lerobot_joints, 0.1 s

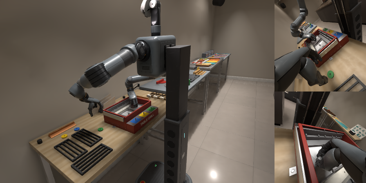R joints 15 34 -50 104 72 -87 -81, 316 -77 67, -10 -7 -99, -70 72 2, 6, tips 18 37 123, 25 62 124, 6 58 124, -14 42 56. L joints -10 78 -15 115 106 -65 -84, 356 335 169, 0 0 -100, 10 99 0, 54, tips 16 -12 124, 27 -82 125, 6 -82 125, -13 -40 66. Torso joints 875. Base. Camera -473 939 656, 57 -75 -33, -81 -58 -6
{"right_j1.pos": 15.3, "right_j2.pos": 33.8, "right_j3.pos": -50.5, "right_j4.pos": 103.8, "right_j5.pos": 71.7, "right_j6.pos": -86.6, "right_j7.pos": -80.7, "right_grip.pos": 7, "right_thumb_x.pos": 17.7, "right_thumb_y.pos": 36.8, "right_thumb_z.pos": 123.5, "right_index_x.pos": 24.8, "right_index_y.pos": 61.6, "right_index_z.pos": 124.5, "right_middle_x.pos": 5.6, "right_middle_y.pos": 57.7, "right_middle_z.pos": 124.5, "right_ring_x.pos": -13.5, "right_ring_y.pos": 42.4, "right_ring_z.pos": 56.3, "left_j1.pos": -10.0, "left_j2.pos": 77.6, "left_j3.pos": -14.9, "left_j4.pos": 115.0, "left_j5.pos": 106.3, "left_j6.pos": -65.0, "left_j7.pos": -84.2, "left_grip.pos": 56, "left_thumb_x.pos": 16.3, "left_thumb_y.pos": -11.5, "left_thumb_z.pos": 124.0, "left_index_x.pos": 26.7, "left_index_y.pos": -82.0, "left_index_z.pos": 125.2, "left_middle_x.pos": 5.6, "left_middle_y.pos": -82.1, "left_middle_z.pos": 124.7, "left_ring_x.pos": -13.1, "left_ring_y.pos": -40.1, "left_ring_z.pos": 66.2, "t1.pos": 875.5, "forward.pos": 0.0, "left.pos": 0.0, "turn_left.pos": 0.0}

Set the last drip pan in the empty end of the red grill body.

{"right_j1.pos": 15.1, "right_j2.pos": 33.6, "right_j3.pos": -53.1, "right_j4.pos": 104.7, "right_j5.pos": 66.8, "right_j6.pos": -85.0, "right_j7.pos": -79.0, "right_grip.pos": 0, "right_thumb_x.pos": 18.9, "right_thumb_y.pos": 47.3, "right_thumb_z.pos": 120.2, "right_index_x.pos": 24.3, "right_index_y.pos": 54.5, "right_index_z.pos": 122.2, "right_middle_x.pos": 5.6, "right_middle_y.pos": 52.3, "right_middle_z.pos": 121.3, "right_ring_x.pos": -13.4, "right_ring_y.pos": 42.3, "right_ring_z.pos": 56.4, "left_j1.pos": -9.9, "left_j2.pos": 77.6, "left_j3.pos": -14.9, "left_j4.pos": 115.0, "left_j5.pos": 106.3, "left_j6.pos": -65.1, "left_j7.pos": -84.2, "left_grip.pos": 56, "left_thumb_x.pos": 16.4, "left_thumb_y.pos": -11.6, "left_thumb_z.pos": 124.0, "left_index_x.pos": 26.4, "left_index_y.pos": -82.2, "left_index_z.pos": 125.2, "left_middle_x.pos": 5.6, "left_middle_y.pos": -81.6, "left_middle_z.pos": 124.8, "left_ring_x.pos": -13.3, "left_ring_y.pos": -39.9, "left_ring_z.pos": 66.2, "t1.pos": 875.5, "forward.pos": -0.1, "left.pos": 0.0, "turn_left.pos": 0.0}
